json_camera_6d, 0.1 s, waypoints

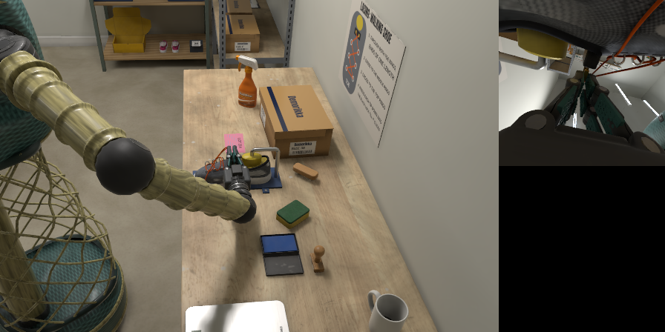R -57 -38 1456, -15 -71 68, -99 7 -14, 6. Base. Camera 1032, 4 -77 -63
{"arm": {"position": [-0.057, -0.038, 1.456], "rotation": [-0.052, 0.696, 0.716, -0.987, 0.071, -0.141], "gripper": 0.006}, "base": [0.000, 0.000, 0.000]}

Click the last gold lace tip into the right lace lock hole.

{"arm": {"position": [-0.057, -0.033, 1.460], "rotation": [-0.057, 0.699, 0.713, -0.987, 0.068, -0.146], "gripper": 0.000}, "base": [0.000, 0.000, 0.000]}
